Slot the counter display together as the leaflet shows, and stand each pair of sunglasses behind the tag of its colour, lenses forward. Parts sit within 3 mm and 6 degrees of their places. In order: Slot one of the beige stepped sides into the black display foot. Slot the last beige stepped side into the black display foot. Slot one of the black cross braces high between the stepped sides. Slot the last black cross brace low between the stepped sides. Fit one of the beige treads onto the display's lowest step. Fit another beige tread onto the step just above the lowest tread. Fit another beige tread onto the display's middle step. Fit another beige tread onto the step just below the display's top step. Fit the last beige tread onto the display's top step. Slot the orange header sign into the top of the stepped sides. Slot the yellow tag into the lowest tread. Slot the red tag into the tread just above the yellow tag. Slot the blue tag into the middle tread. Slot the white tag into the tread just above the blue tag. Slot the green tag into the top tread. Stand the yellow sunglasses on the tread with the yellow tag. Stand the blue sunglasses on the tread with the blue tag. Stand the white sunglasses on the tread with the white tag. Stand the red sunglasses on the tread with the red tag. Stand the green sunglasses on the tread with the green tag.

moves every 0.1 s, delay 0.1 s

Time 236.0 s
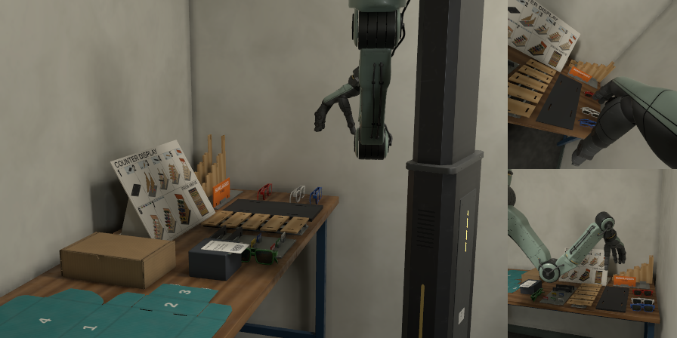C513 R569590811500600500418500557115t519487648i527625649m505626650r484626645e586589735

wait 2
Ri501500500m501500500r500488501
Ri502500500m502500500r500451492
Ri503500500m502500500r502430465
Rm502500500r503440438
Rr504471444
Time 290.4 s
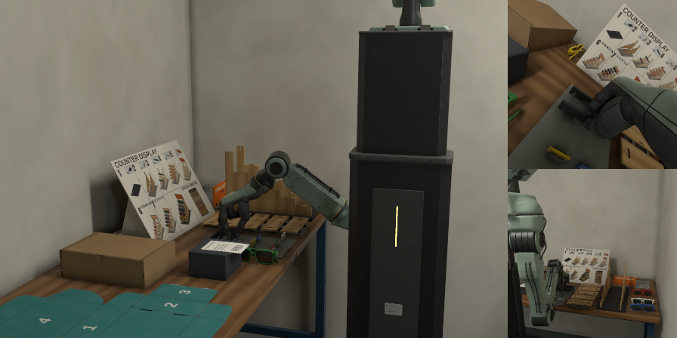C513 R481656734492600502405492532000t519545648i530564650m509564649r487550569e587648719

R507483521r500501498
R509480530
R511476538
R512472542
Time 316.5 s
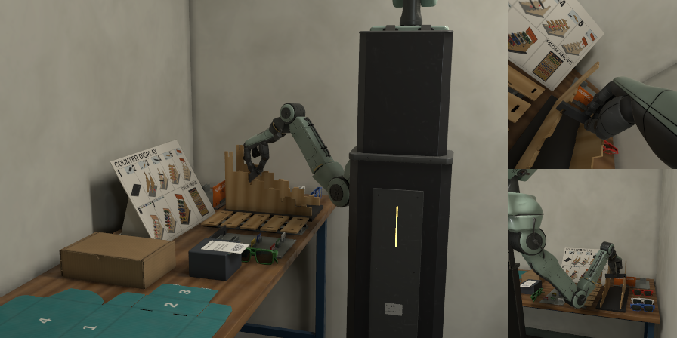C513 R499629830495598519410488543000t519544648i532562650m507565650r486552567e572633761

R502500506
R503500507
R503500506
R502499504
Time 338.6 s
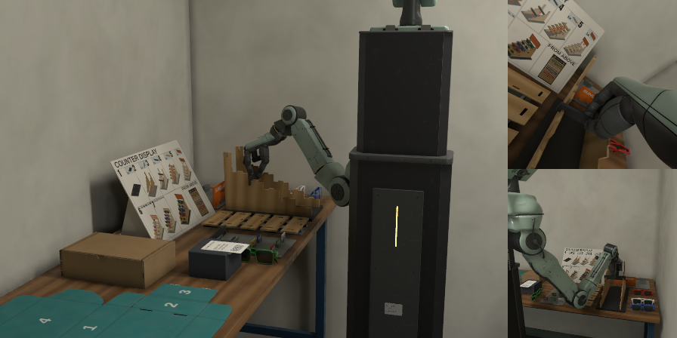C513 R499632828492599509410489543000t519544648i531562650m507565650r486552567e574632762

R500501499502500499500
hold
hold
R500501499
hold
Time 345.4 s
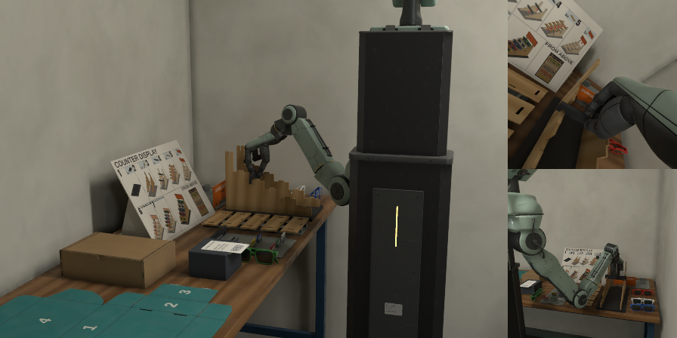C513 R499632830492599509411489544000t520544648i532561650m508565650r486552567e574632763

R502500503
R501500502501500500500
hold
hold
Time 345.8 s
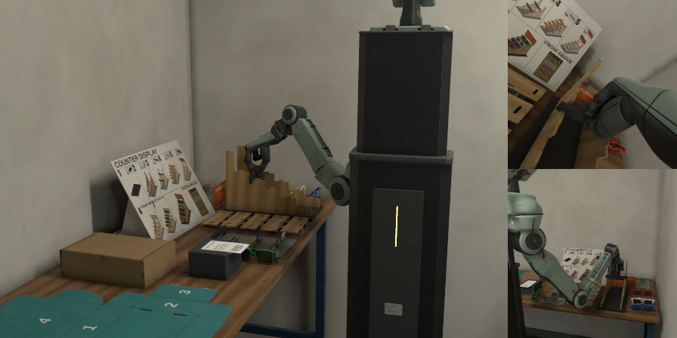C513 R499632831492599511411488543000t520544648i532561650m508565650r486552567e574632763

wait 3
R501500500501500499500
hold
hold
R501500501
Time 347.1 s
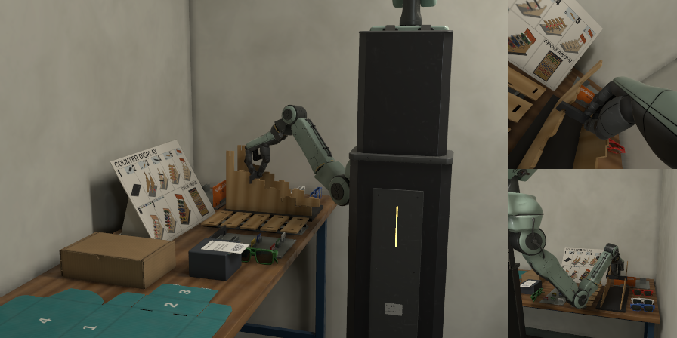C513 R500632831493599511411489543000t520544648i532561650m508565650r486552567e574632763

R501500502
hold
hold
hold
hold
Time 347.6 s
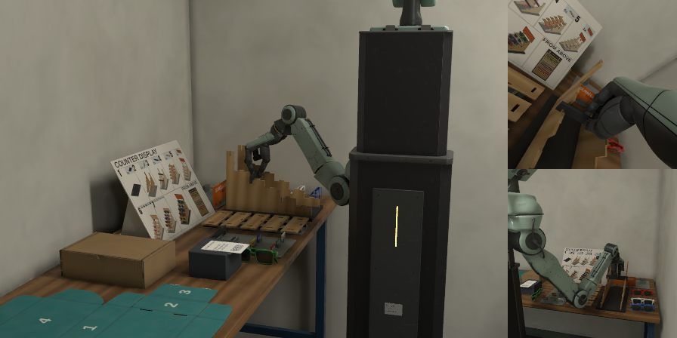C513 R500632832494599512411489544000t520544648i532561650m508565650r486552567e574632763

R500501500
R500502500501500499500
R500504500
R500505500
R500505500
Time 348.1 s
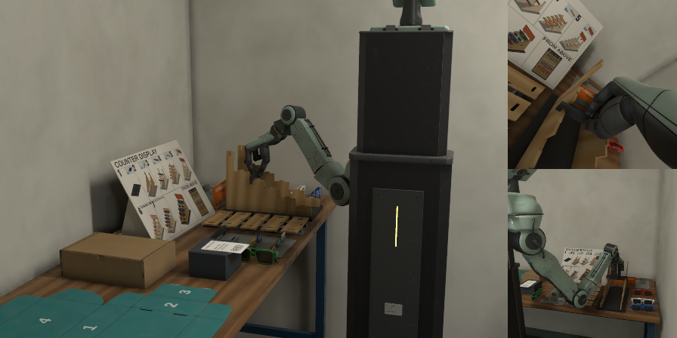C513 R500633832495599513411489544000t520544648i532561650m508565650r486552567e573632763

hold
hold
hold
hold
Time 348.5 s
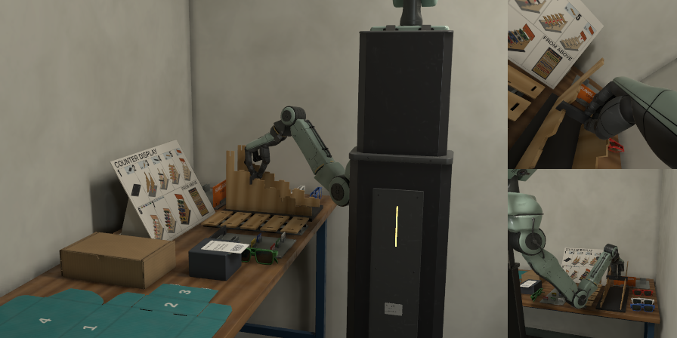C513 R500633832495599513411489544000t520544648i532561650m508565650r486552567e574632762

hold
R500501500499500501500
R500500501497500501500
R500500500498500501500
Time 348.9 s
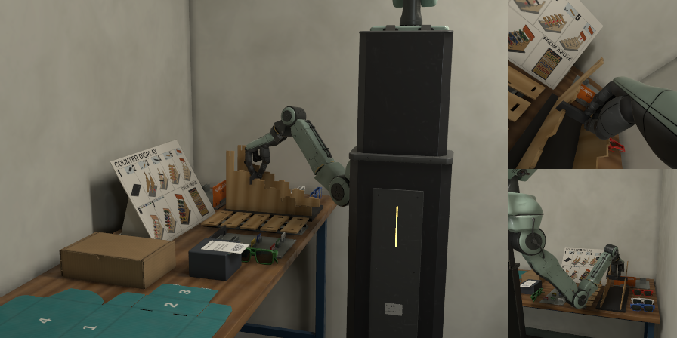C513 R500633832494599511411490545000t520544648i532561650m508565650r486552567e574632763

hold
hold
Rt506524491
R500501500
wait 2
R500499500
R500498500499500501500
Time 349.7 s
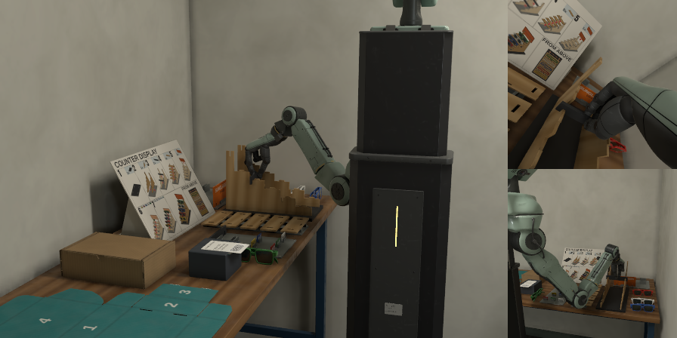C513 R500633832493599510411489545000t520544648i532561650m508565650r486552567e574632763

R500498499
R500499497
R499499497
hold
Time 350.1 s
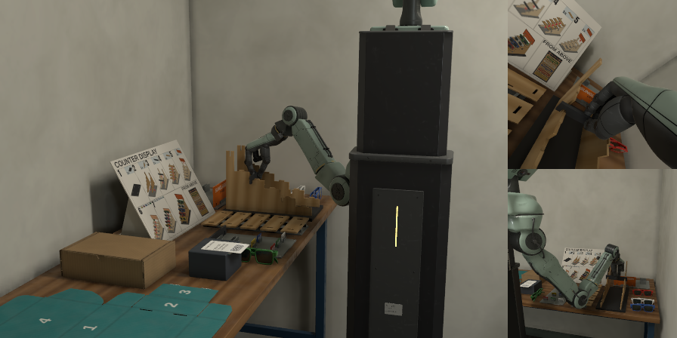C513 R500633831492599509411489545000t520544648i532561650m508565650r486552567e574632763

hold
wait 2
R500500501
R500501502500500499500
hold
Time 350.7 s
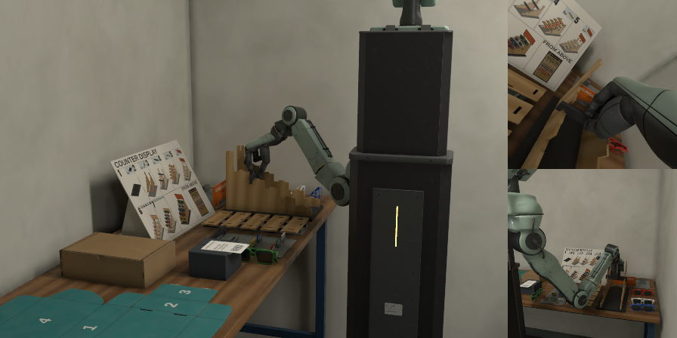C513 R499633831492599509411489545000t520544648i532561650m508565650r486552567e574632763

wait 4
R500500501
hold
R501501501501500500500
R501501501
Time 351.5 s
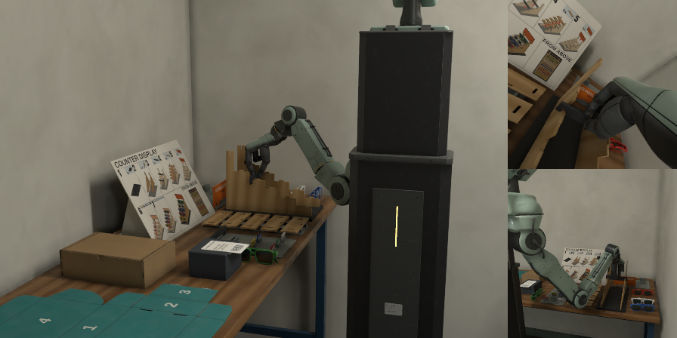C513 R500633832493599510411489545000t520544648i532561650m508565650r486552567e574632763

R500501501501500500500
R500501500502499500500
hold
hold
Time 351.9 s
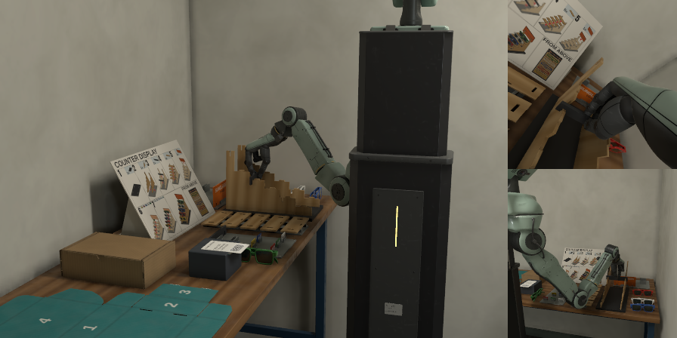C513 R500633832493599511411488544000t520544648i532561650m508565650r486552567e574632763

R500501500
hold
hold
R499502498501500499500m500490495
R499503496
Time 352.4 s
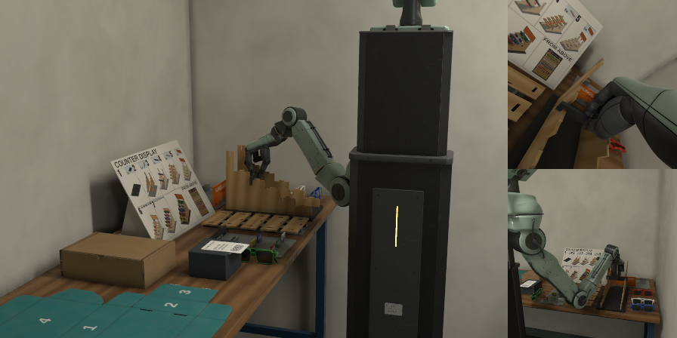C513 R500634832493599512411489544000t520544648i532561650m508565650r486552567e574632762

R499504495
R499505496m498492495
R499506498
R500508499
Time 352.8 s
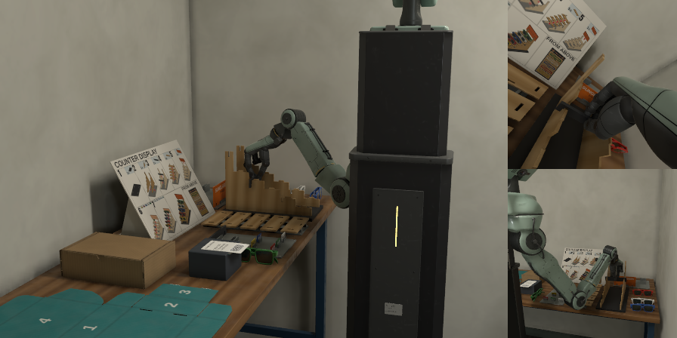C513 R499635830494599512411489544000t520544648i532561650m509565650r486552567e574634761

R500506500
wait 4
R500502500t503513496i497492497m500495498
R500501500t500499500i500499500m500499500
Ri500501500m500501500
hold
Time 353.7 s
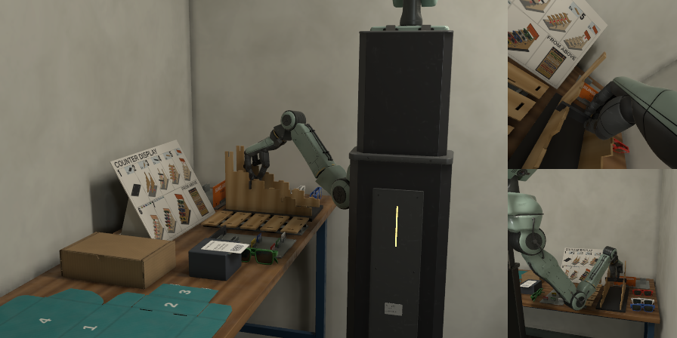C513 R499636830494599512411489544002t520543648i532562650m508566650r486552567e575634760

Rt501500500i500501500m500501500
Rt500499500i500501500m500501500
Rt500496500i500506500m500506500r500500501
Rt500492500i501510499m500509500r500498505
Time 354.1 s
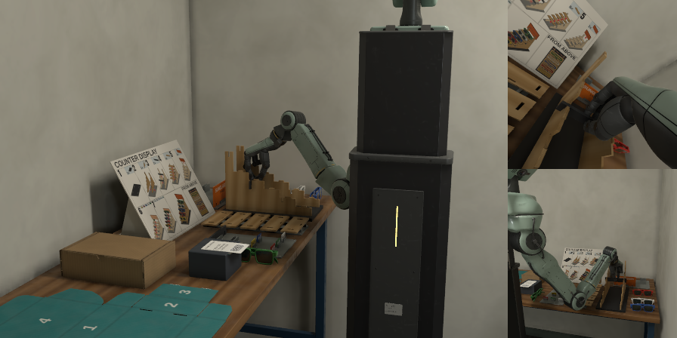C513 R499637830494599512411489544007t520540649i532564650m508568650r486552567e575634760

Rt500494500i499511500m500507500r500499506
Rt500498500i499507500r500499506
R501498500t500502500r500499506
R501489500t500503500r500499505
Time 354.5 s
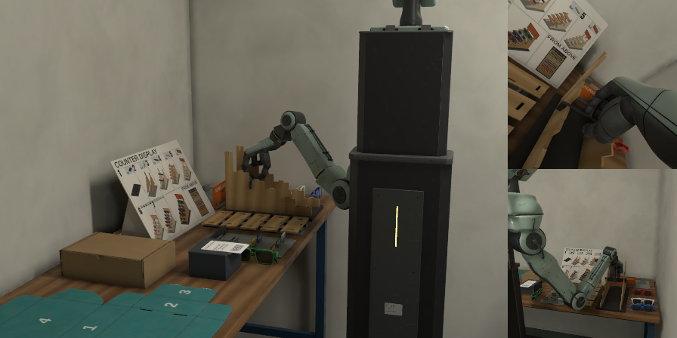C513 R499637830494599512411489544020t519535649i531575650m508575650r487550575e575634760

R500478499r500498505
R498469492
R497466481500499500500
R494473467
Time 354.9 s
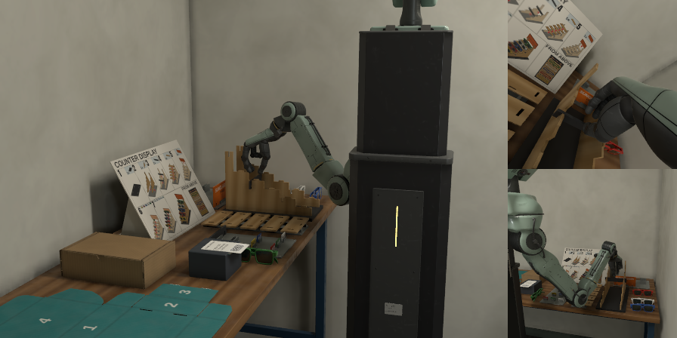C513 R499625826493599513411488543018t519538649i531575650m508575650r487548580e571631763

R490483454499498500500
R488492447498498500500
R487498446498498500500
R485503447498497500500
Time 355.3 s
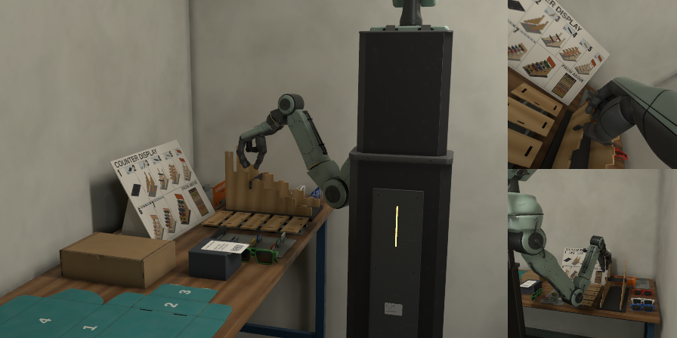C513 R494620804493599511410489541018t519538649i531575650m508575650r487548580e567633754

R483507448498497499500
R481512450498498499500
R480515452498498500500
R480518453498498500500
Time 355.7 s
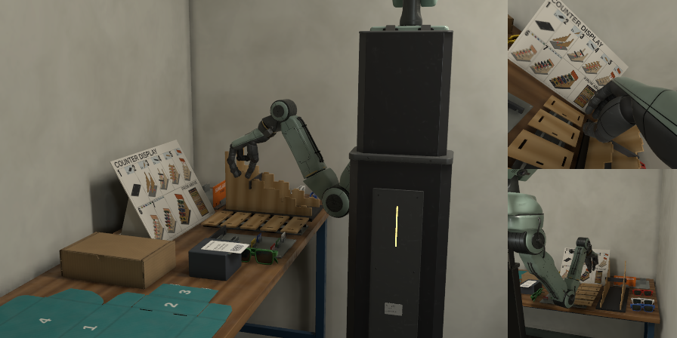C513 R487624784493599509408490539018t519538649i531575650m508575650r487548580e566636745

R480521454498498500500
R480524454498497500500
R481525455498497501500
R482526456498498501500
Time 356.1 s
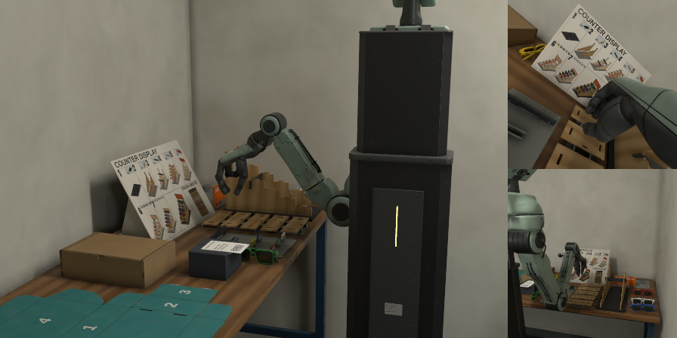C513 R477635761493600506407491535018t519538649i531575650m508575650r487548580e568641731

R483528457498498500500
R483528458498498500500
R484528460498498500500
R488525470499498501500
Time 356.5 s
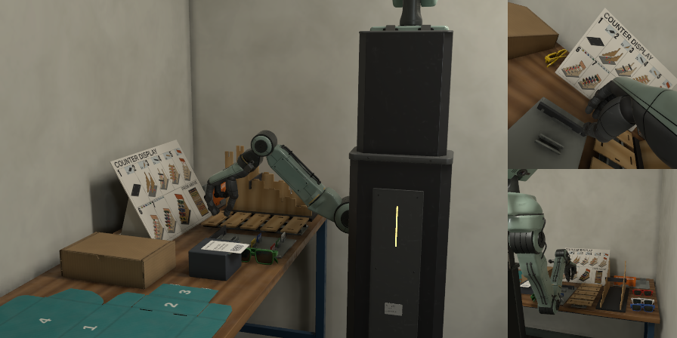C513 R469647742494600503406493533018t519538649i531575650m508575650r487548580e572643723

R494521482
R498513492
hold
hold
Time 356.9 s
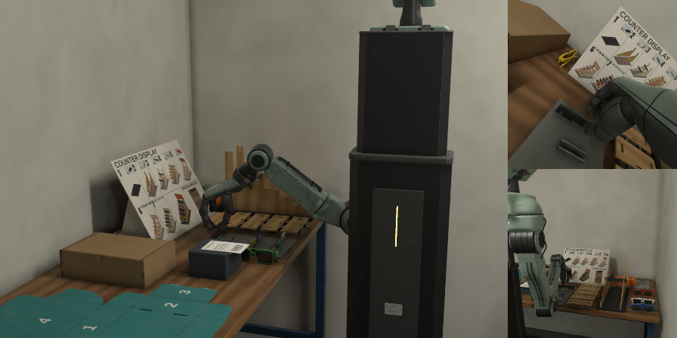C513 R467653737492600503406492532018t519538649i531575650m508575650r487548580e574644721

hold
hold
R500506500
R500513500499500500500
R500515500
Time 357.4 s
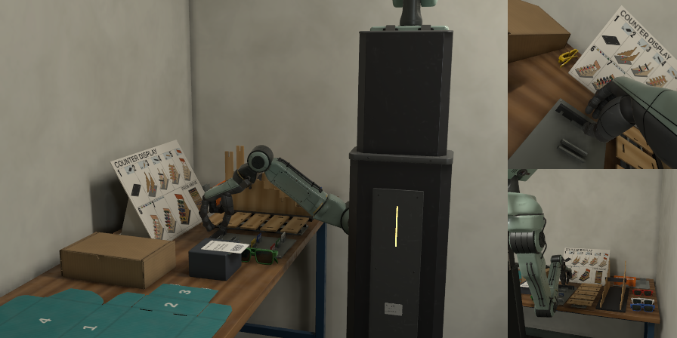C513 R467655737493600503406492532018t519538649i531575650m508575650r487548580e575644721

R500513501
R500508500
R500502500
hold
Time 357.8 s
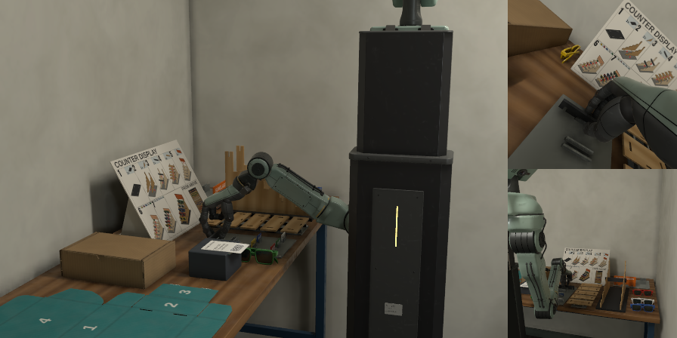C513 R467660738492600502406492532018t519538649i531575650m508575650r487548580e577645721

Rt500501500i500499500m500498500
R500500500t500504500i500496500m500494500
Rt500504500
Rt500504500i500495500m500494499
Rt500499500i500495500m500494500
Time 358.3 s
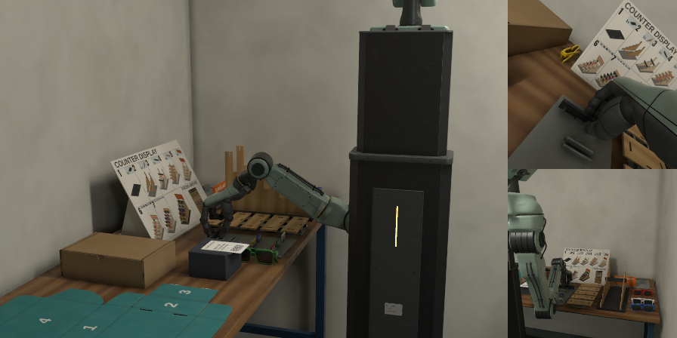C513 R467660738492600502406492532011t519540649i531571650m508570650r487548580e577645721

Ri500495500m500495500
Ri500495500m500495500
Ri500495500m500500499
Rt500505499i499499499m500497498
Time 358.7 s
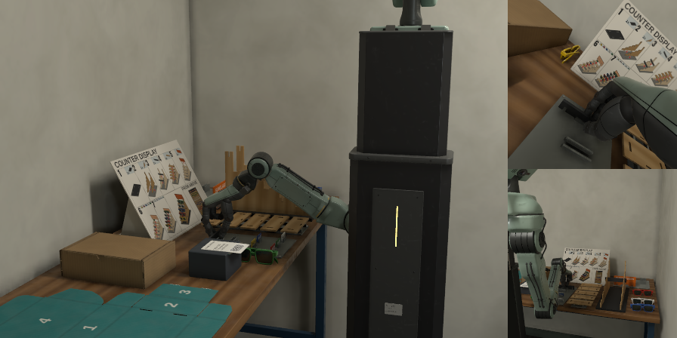C513 R467659738492600502406492532007t519539649i531565650m508565651r487548580e577645721

Rt501508498i499499499m499496498r500501498
Ri499499499r500501497
hold
Rt500505499i500497499m500495498r500500497
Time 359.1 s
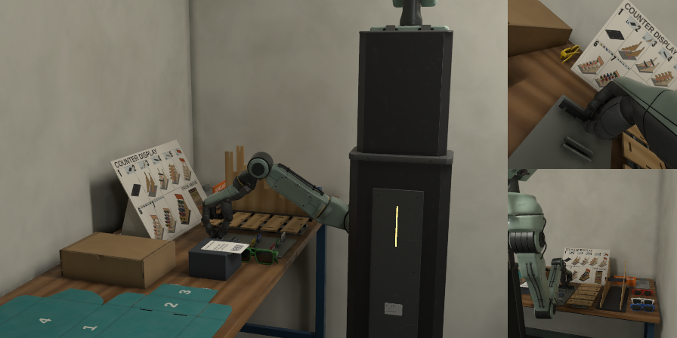C513 R467659737492600502406492532003t520542648i530565649m508565650r487549578e577645721

Rt500506499
Rt500507498i499496499m500494498r500500498
R500499500t501509498r500500498
R500492500t501510497i499495498m499493497r500501498
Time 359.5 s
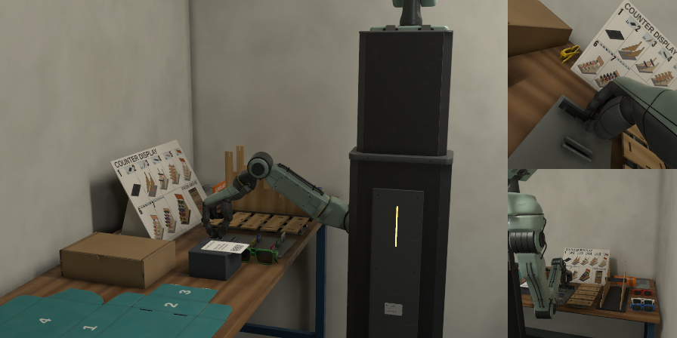C513 R467659738492600502406492532003t520542648i531564649m508564650r487549575e577645721

R502484501t501511497m499492496
R508477507t501512497i499494498r500501498
R515474516t501513496i498494498m499492497
R523475526t501514495i498493497m499492496
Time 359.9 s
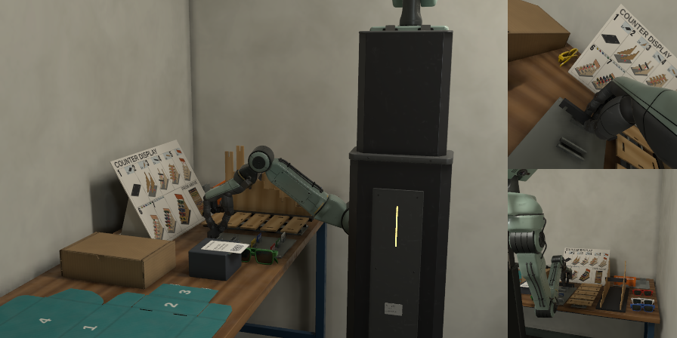C513 R470652740492600502406492532001t520543648i531564649m508563650r486550573e575644723

R529477534
R532480538t501516494i499492497m499491495r500500499
R532482539
R532483540t501518494i498492497m499491495r500500498
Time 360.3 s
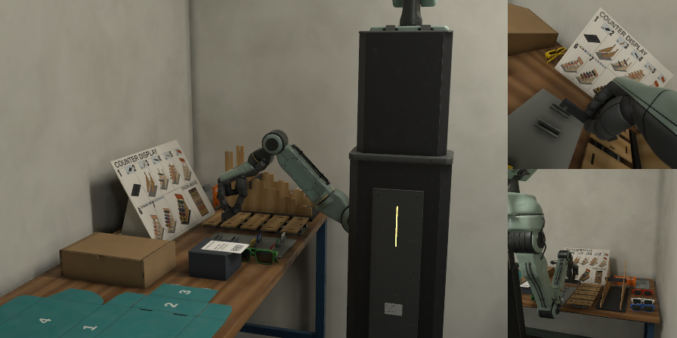C513 R480643753492600502406491532001t520543648i530563649m508562649r486550572e577645727

R533483540t501519494i498491497m500490495
R533482539t502520493i498491496r500501498
R533482539
R533483540t502522492i498490496m498489494
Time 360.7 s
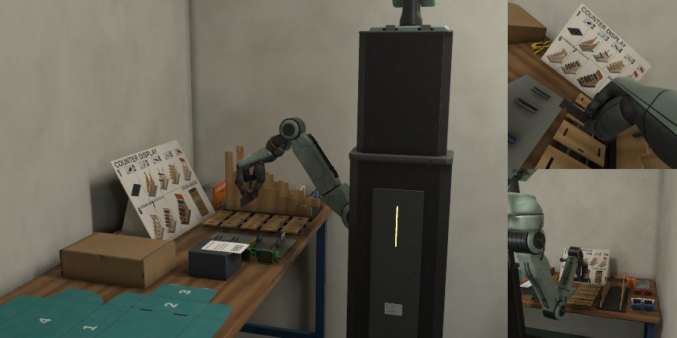C513 R495635770492600502406491532001t520543648i530563649m509562650r486550570e580644734

R533486540
R532492542t502524491i497489496m498488494r500500499
R531500543
R531506543
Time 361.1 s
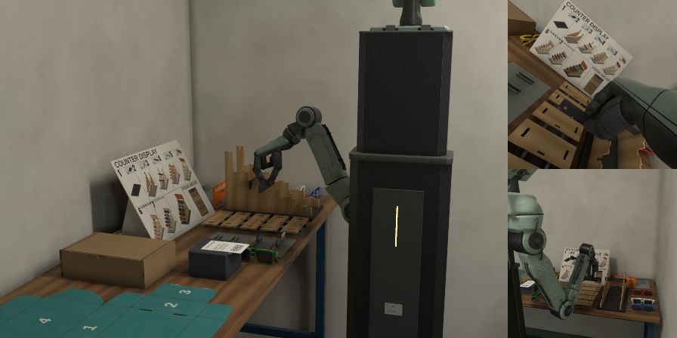C513 R511630790492600502406492532000t519543648i530563650m507562649r486551568e583642746

R530509543
R528512543
R526513541
R522511535
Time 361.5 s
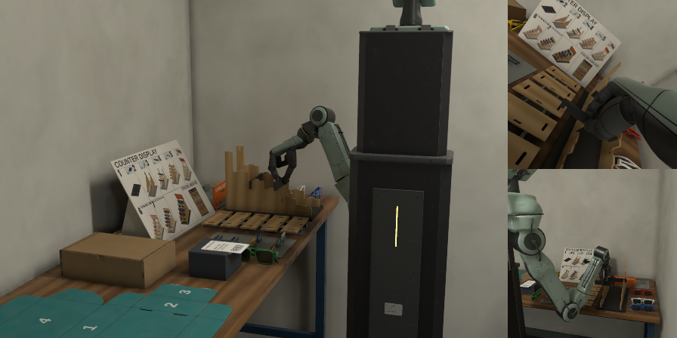C513 R524634809492600502406492532000t519543648i530563650m507562650r486551568e589642753

R517509526
R507511516
R499514508
R497510503
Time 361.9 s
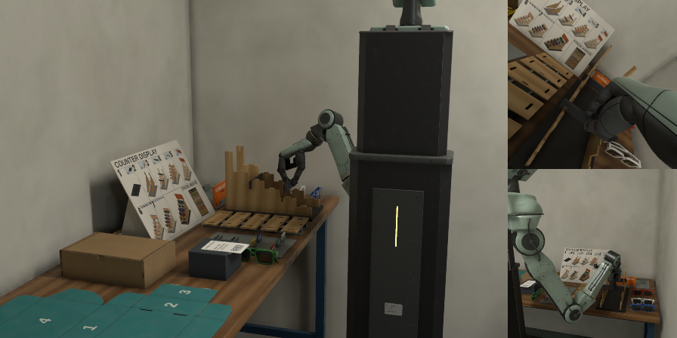C513 R529639819492600502406492532000t519543648i530563650m507562650r486551568e592641755

hold
hold
hold
Rt501523491m500488493r500501499
hold
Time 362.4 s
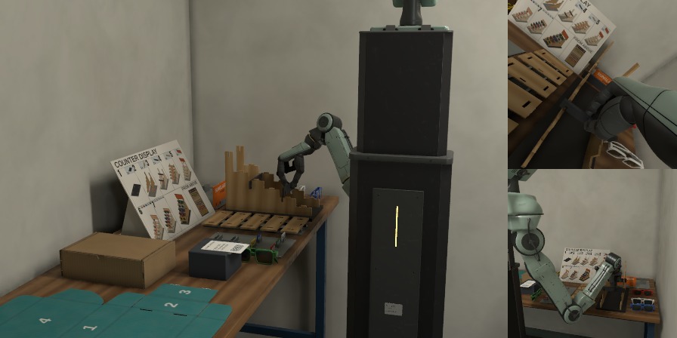C513 R529641820492600502406492532000t519543648i530563650m507562650r486551568e592641754

hold
R497501500500498500500
R495503501500497500500
R494504502500497499500
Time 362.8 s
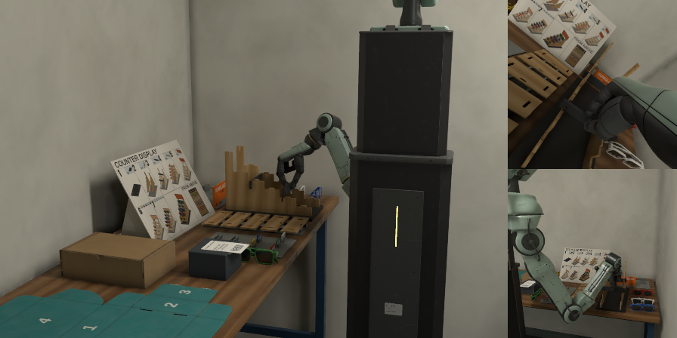C513 R528641820492600502405492530000t519543648i530563650m509562649r486552567e591641755

R495504501500497499500
R497503501500498500500
R499503500
R500504500
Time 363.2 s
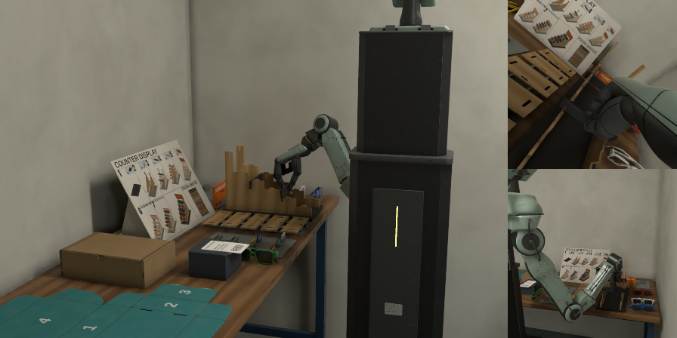C513 R526643820493600502404493527000t519543648i530563650m509562649r486552567e591641755

R501505500
hold
hold
hold
